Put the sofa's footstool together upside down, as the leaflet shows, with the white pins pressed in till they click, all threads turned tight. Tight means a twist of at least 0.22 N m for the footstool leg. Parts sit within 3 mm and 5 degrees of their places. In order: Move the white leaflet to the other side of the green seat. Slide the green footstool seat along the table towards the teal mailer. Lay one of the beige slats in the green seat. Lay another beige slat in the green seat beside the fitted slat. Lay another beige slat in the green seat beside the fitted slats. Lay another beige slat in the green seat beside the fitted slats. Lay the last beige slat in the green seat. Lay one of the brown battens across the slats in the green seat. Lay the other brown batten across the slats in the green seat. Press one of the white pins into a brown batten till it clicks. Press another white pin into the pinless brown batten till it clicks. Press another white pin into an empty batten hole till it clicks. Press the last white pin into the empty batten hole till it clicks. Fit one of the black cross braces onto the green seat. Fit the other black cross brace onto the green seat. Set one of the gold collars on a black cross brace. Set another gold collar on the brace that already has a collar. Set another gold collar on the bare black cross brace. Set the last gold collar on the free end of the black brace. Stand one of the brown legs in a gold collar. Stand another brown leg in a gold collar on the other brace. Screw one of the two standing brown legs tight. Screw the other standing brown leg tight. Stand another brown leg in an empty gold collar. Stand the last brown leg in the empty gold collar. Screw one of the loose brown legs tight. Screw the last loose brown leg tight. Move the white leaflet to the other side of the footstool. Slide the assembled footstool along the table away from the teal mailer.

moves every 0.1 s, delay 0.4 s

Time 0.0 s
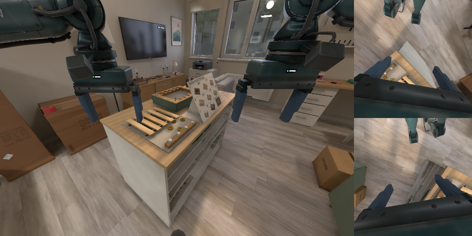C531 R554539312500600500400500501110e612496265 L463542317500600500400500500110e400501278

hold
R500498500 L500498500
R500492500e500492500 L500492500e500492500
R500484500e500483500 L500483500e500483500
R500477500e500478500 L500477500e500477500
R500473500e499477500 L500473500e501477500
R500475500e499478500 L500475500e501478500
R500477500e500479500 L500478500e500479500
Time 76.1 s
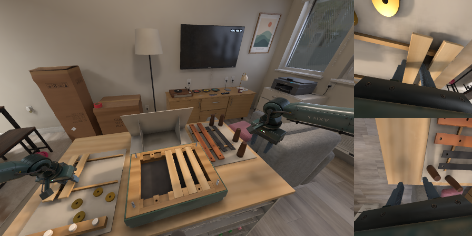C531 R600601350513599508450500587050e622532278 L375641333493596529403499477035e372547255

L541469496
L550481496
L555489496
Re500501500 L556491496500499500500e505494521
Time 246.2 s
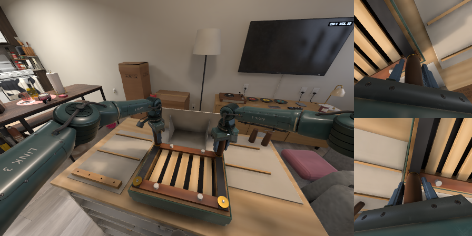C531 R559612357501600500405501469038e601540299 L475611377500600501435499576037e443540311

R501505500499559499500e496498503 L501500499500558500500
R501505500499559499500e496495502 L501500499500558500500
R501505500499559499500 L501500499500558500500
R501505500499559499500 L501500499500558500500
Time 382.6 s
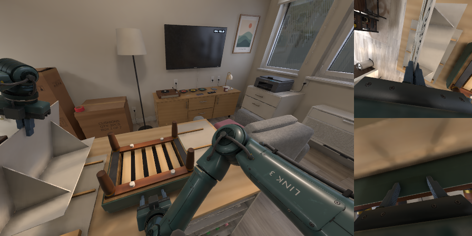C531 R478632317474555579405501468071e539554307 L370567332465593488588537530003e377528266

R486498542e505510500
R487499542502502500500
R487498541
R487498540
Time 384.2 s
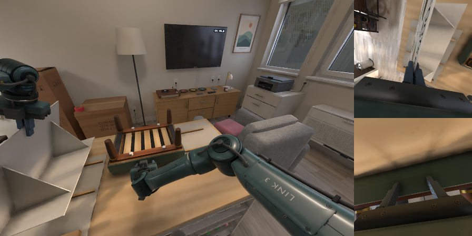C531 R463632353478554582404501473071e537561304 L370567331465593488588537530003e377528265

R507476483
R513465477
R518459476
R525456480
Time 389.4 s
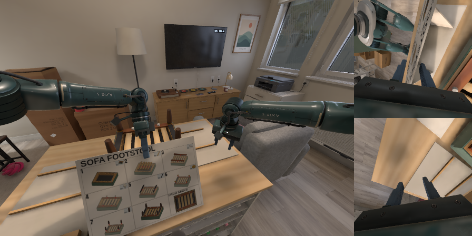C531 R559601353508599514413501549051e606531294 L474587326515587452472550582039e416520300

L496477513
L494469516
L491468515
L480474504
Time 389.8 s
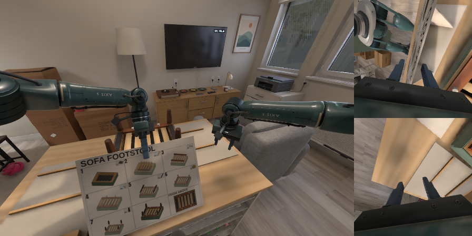C531 R559601353508599514413501549051e606531294 L474587326515587452473550582044e416520300

L468483490
L457490480
L453494475
L452495473e460496468
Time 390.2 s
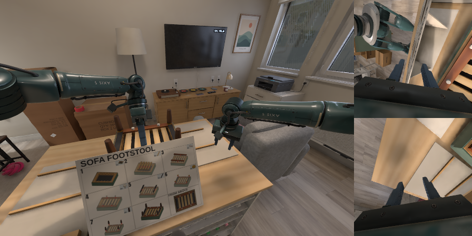C531 R559601353508599514413501549051e606531294 L471576332516587452473550582044e418517300

L452494473
L451494474
L451495474
L451495473
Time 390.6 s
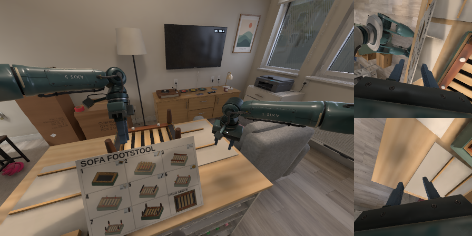C531 R559601353508599514413501549051e606531294 L455570326516587453473550582044e404514291

L451494473
L451494476501501501500
L451494482502502500500
L458494498506506499500
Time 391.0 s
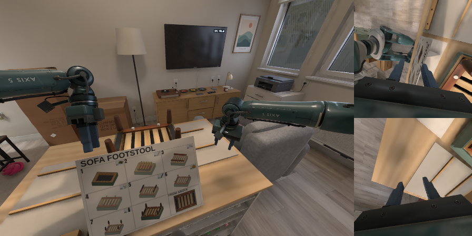C531 R559601353508599513413501549051e606531294 L435568314516587453473550582044e388516276

L468495517510511498505
L483497533512513498500e506491509
L496498542513513498500
L502498546514513497500
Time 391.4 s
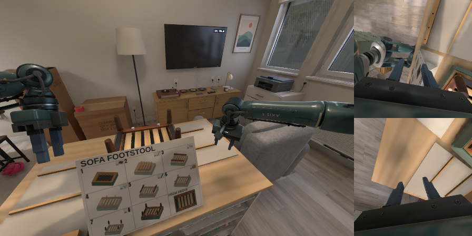C531 R559601353508599514413501549051e606531294 L414566304516587454474549583044e377522261

L504499547514514497500
L504499547514514497500
L505499547514513497500
L505498546514513497500
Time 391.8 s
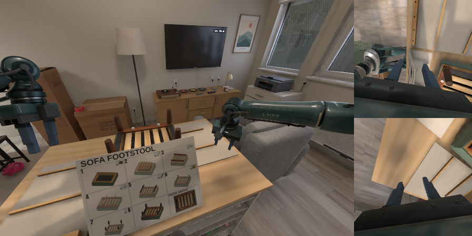C531 R559601353508599514413501549051e606531294 L406564315512593466490535593049e378521262

L505498543513512497500e514496518
L504499534510509497500e512496514
L503500523507506498500
L502500511504503499500
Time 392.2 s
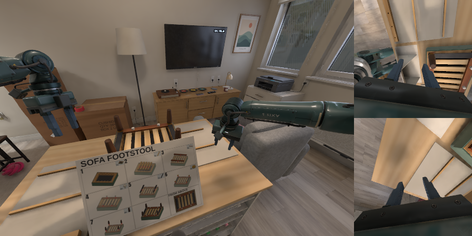C531 R559601353509599514413501549051e606531294 L407564337512598485512514598049e385519274

L501499504502501500500
hold
L500500500
hold
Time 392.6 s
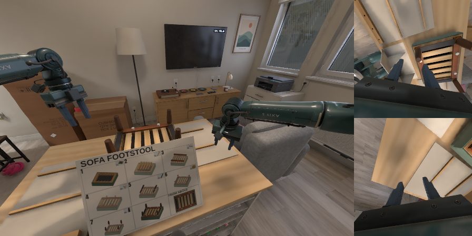C531 R559601353509599514413501549051e606531294 L409563349514599496525500597049e389518278

hold
hold
hold
hold
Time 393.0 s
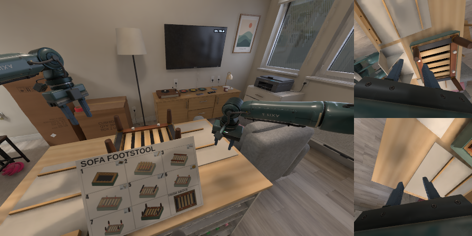C531 R559601353508599514413501549051e606531294 L409563350514599497525500597049e389518278

hold
hold
hold
hold
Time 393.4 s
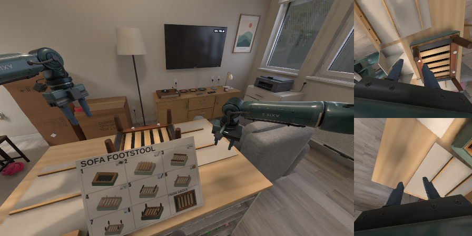C531 R559601353508599514413501549051e606531294 L409563350514599497525500597049e389518278

hold
hold
hold
hold
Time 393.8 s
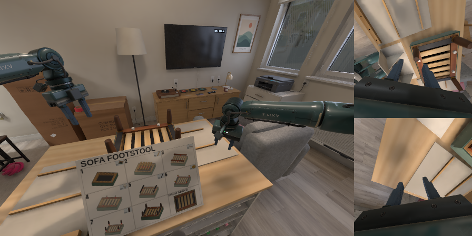C531 R559601353508599514413501549051e606531294 L409563350514599497525500597049e389518278

done
